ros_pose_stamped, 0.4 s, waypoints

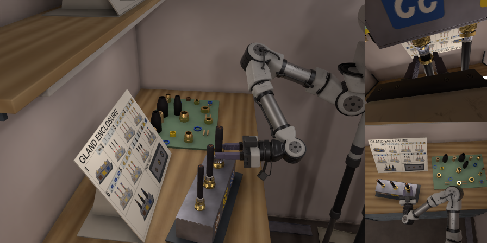R 658 303 136, 99 12 -8, -12 99 0, 36. Base. Camera 563 1127 708, 22 -84 -49, -97 -24 -1
pose: {position: {x: 0.6578, y: 0.3026, z: 0.1358}, orientation: {x: -0.043, y: 0.734, z: 0.042, w: 0.677}}
gripper: {position: 0.0360}
base: {forward: 0.0000, left: 0.0000, turn_left: 0.000}

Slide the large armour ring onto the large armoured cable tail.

pose: {position: {x: 0.6577, y: 0.3028, z: 0.1096}, orientation: {x: -0.043, y: 0.737, z: 0.041, w: 0.674}}
gripper: {position: 0.0005}
